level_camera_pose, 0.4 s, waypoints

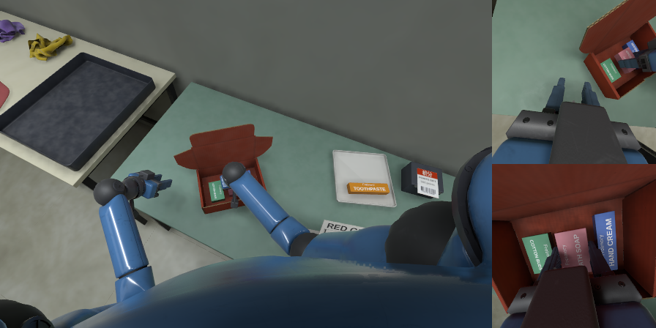R -50 880 389, -6 97 25, 97 0 22, 53. L -295 765 354, 30 80 52, 89 -4 -46, 35. Base. Head -12 61. Camera 927, 0 88 48, 100 0 0
R488720347494597525597500522053 L426691339530580552589496454035 B500500500 E500500

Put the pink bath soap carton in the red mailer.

R488726347494597525597500522068
